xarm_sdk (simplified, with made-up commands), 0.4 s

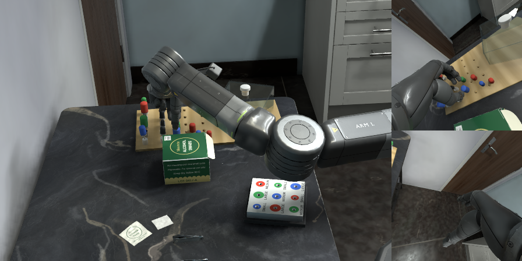R 565 -148 236, 0 0 -100, 100 0 0, 96, tips 15 -12 123, 21 106 124, 4 106 125, -13 107 122, -28 104 102. L 699 323 57, 3 -4 -100, -55 83 -5, 24, tips 14 -27 124, 23 -66 126, 6 -66 125, -10 -41 66, -22 -39 59. Camera 63 1330 796, 42 -73 -55, -88 -47 -5
right.set_servo_cartesian([564.8, -147.7, 236.4, -179.9, 0.1, 90.0])
right.set_gripper_position(850)
right.move_thumb(14.9, -12.0, 123.1)
right.move_index(21.1, 105.6, 124.2)
right.move_middle(4.0, 106.3, 125.3)
right.move_ring(-12.5, 106.7, 121.6)
right.move_little(-28.1, 104.3, 102.2)
left.set_servo_cartesian([698.8, 323.0, 56.8, -177.3, 0.2, -146.4])
left.set_gripper_position(212)
left.move_thumb(14.4, -27.1, 124.4)
left.move_index(23.3, -66.2, 125.5)
left.move_middle(5.8, -66.0, 125.4)
left.move_ring(-9.8, -40.7, 66.3)
left.move_little(-21.6, -39.4, 59.1)

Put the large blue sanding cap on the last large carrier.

right.set_servo_cartesian([565.0, -148.0, 236.1, -179.8, 0.0, 89.9])
left.set_servo_cartesian([698.2, 322.4, 52.1, -177.2, 0.1, -150.2])
left.set_gripper_position(208)
left.move_thumb(14.5, -27.0, 124.4)
left.move_index(23.3, -66.1, 125.5)
left.move_middle(5.7, -66.1, 125.3)
left.move_ring(-9.9, -40.7, 65.9)
left.move_little(-21.3, -39.4, 58.7)
